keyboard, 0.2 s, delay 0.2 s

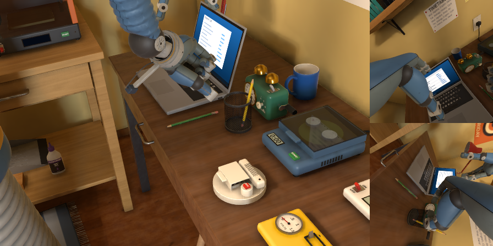R 26 598 1044, 66 75 7, -14 3 99, 14, tips 29 46 176, 32 103 178, 10 70 120, -19 65 106. L -31 451 1318, 0 100 0, -93 0 -37, 154, tips 26 17 196, 37 -167 198, 7 -168 200, -22 -169 194. Camera 732, -5 56 83, 100 9 0

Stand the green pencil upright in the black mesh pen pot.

R> a5 f15 w15 k2 j8 x1
